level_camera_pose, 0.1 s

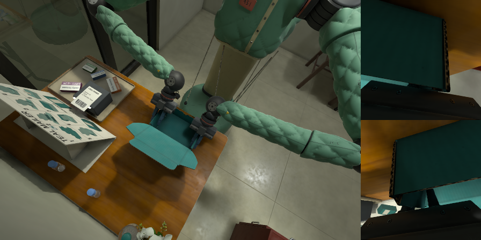R -21 776 384, -34 75 -57, 85 0 -52, 25. L 158 784 273, -34 74 -58, 86 0 -51, 9. Base. Camera 1565, 11 89 45, 99 -12 0
R495694346466575443585500448025 L539696318466574442586500449009 B500500500

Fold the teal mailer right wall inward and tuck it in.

R494697346465574443585500448018 L539697318464571440586500449007
